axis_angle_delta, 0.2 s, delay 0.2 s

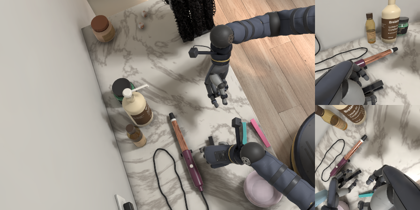R 546 -202 151, 9 92 -39, 39 -39 -83, 27, tips 15 18 124, 15 76 125, 6 44 74, -10 40 66, -21 39 59. L 619 -108 30, -6 -47 -88, -99 12 0, 25, tips 15 -19 124, 15 -74 125, 7 -44 68, -10 -41 61, -22 -40 55. Camera 685 295 1338, 4 -44 -90, -93 32 -20

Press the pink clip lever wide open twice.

right position: -1.0 -0.3 -0.3; rotation: 0.51 -0.10 0.86 0.9; gripper: 2.8; thumb: 0.0 -0.1 0.0; index: 0.0 0.0 0.0; middle: 0.0 0.0 0.0; ring: 0.0 0.0 0.0; little: 0.0 0.0 0.0
left position: -6.0 0.4 3.7; rotation: -0.19 0.05 0.98 5.3; gripper: 2.0; thumb: -0.1 -0.3 0.0; index: 0.0 0.3 0.0; middle: 0.0 0.0 0.6; ring: 0.0 0.0 0.3; little: 0.1 0.1 0.4
